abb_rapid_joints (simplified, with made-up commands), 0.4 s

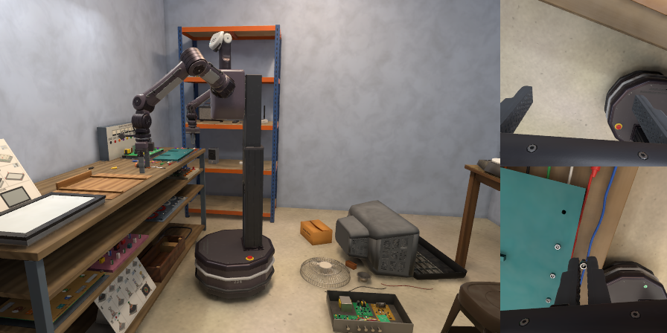R joints 42 98 -77 83 -56 10 -16, 283 -629 845, 0 0 -100, -100 -9 0, 7. L joints -49 121 13 96 -48 16 119, 438 455 897, 0 0 -100, 0 -100 0, 110. Torso joints 763. Base. Camera 142 1872 1223, -12 -97 -23, -99 12 1
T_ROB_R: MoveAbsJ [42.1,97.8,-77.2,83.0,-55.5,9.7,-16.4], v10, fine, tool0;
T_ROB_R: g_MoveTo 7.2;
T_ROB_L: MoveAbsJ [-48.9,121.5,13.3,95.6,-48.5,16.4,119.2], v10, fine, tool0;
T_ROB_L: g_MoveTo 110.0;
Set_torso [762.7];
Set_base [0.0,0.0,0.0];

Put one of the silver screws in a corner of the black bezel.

T_ROB_R: MoveAbsJ [41.7,99.7,-78.0,87.0,-54.2,9.2,-14.3], v40, fine, tool0;
T_ROB_R: g_MoveTo 0.2;
T_ROB_L: MoveAbsJ [-49.0,121.5,13.4,95.5,-48.4,16.5,119.2], v10, fine, tool0;
Set_base [0.1,0.0,0.0];
